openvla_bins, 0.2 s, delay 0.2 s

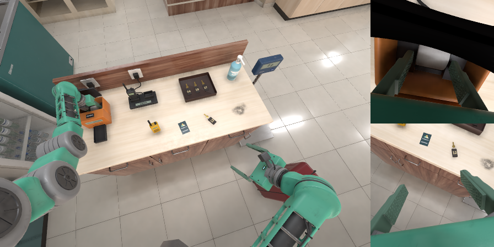R 235 139 572, -39 -18 90, 60 -79 10, 104. L -601 -98 919, -4 25 97, 96 -26 10, 68. Base. Camera 877, 0 -38 -93

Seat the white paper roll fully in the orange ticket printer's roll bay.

128 128 128 128 128 128 255 129 120 97 129 127 128 189 128 128 128
